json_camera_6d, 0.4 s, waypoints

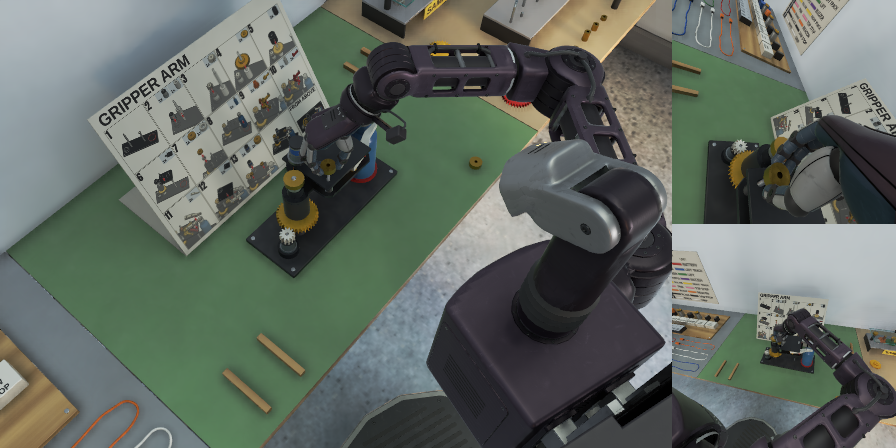R -13 -95 1032, 1 54 84, -99 15 -8, 18, tips 13 23 104, 20 54 105, 5 54 105, -9 35 47, -18 35 43. Base. Camera 1022, 0 -53 -85
{"arm": {"position": [-0.013, -0.095, 1.032], "rotation": [0.167, 0.832, -0.530, -0.986, 0.146, -0.081], "gripper": 0.018, "thumb": [0.013, 0.023, 0.104], "index": [0.020, 0.054, 0.105], "middle": [0.005, 0.054, 0.105], "ring": [-0.009, 0.035, 0.047], "little": [-0.018, 0.035, 0.043]}, "base": [0.000, 0.000, 0.000]}

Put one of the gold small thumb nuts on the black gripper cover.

{"arm": {"position": [-0.013, -0.092, 1.037], "rotation": [0.167, 0.835, -0.524, -0.985, 0.158, -0.062], "gripper": 0.003, "thumb": [0.016, 0.045, 0.096], "index": [0.018, 0.042, 0.101], "middle": [0.005, 0.043, 0.101], "ring": [-0.009, 0.036, 0.047], "little": [-0.018, 0.035, 0.043]}, "base": [0.000, 0.000, 0.000]}
